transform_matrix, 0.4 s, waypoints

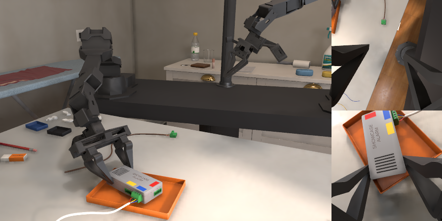R 660 -149 820, 29 59 -75, 91 -41 3, 56. L 312 54 993, 16 -46 -87, -98 4 -20, 66. Camera 1199 126 1172, -91 -28 -32, -29 96 -1
right matrix: 0.294 0.911 0.290 0.660 0.696 -0.412 0.589 -0.149 0.656 0.029 -0.754 0.820; gripper: 0.056
left matrix: -0.130 -0.978 0.162 0.312 -0.885 0.042 -0.463 0.054 0.446 -0.203 -0.872 0.993; gripper: 0.066

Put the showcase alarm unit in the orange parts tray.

right matrix: 0.293 0.908 0.300 0.666 0.688 -0.418 0.593 -0.146 0.664 0.033 -0.747 0.819; gripper: 0.054
left matrix: -0.131 -0.978 0.162 0.312 -0.885 0.042 -0.464 0.054 0.447 -0.204 -0.871 0.993
